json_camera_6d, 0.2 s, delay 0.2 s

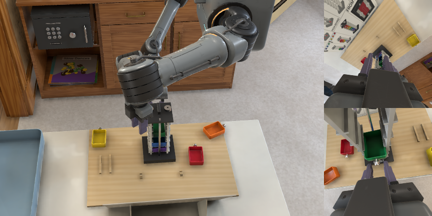R -22 36 1823, 5 99 10, -100 5 -7, 34. L -79 65 1540, -2 70 72, -63 -56 54, 32. Base. Camera 1449, 1 -70 -72
{"right": {"position": [-0.022, 0.036, 1.823], "rotation": [0.079, 0.100, -0.992, -0.996, 0.053, -0.074], "gripper": 0.034}, "left": {"position": [-0.079, 0.065, 1.540], "rotation": [-0.777, 0.442, -0.448, -0.629, -0.563, 0.536], "gripper": 0.032}, "base": [0.000, 0.000, 0.000]}

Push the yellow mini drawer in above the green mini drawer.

{"right": {"position": [-0.019, 0.056, 1.802], "rotation": [0.079, 0.100, -0.992, -0.996, 0.053, -0.074], "gripper": 0.034}, "left": {"position": [-0.079, 0.065, 1.540], "rotation": [-0.777, 0.442, -0.448, -0.629, -0.563, 0.536], "gripper": 0.032}, "base": [0.000, 0.000, 0.000]}
